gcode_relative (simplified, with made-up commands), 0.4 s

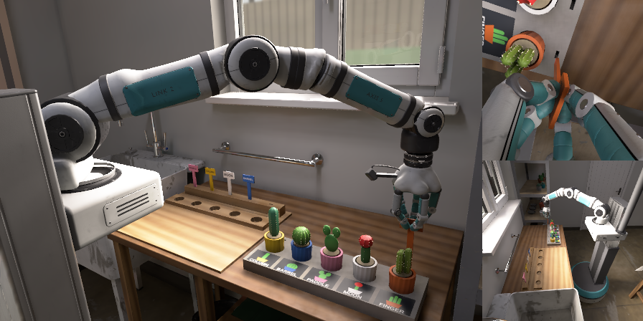R 574 -507 948, 0 1 -100, 81 -59 -1, 7, tips 0 -16 146, 7 -2 150, 6 9 148, -4 7 148, -14 -6 146. Base. Camera -286 -651 1383, 76 57 -31, 58 -81 -7

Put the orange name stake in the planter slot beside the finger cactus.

G91 G1 X-0.8 Y-3.5 Z-12.1 A0.0 B0.0 C0.0 S0.0
M100 (index) 0.0 -1.1 0.0
M100 (ring) 0.1 -1.0 -1.0
M100 (little) -0.1 1.1 0.1
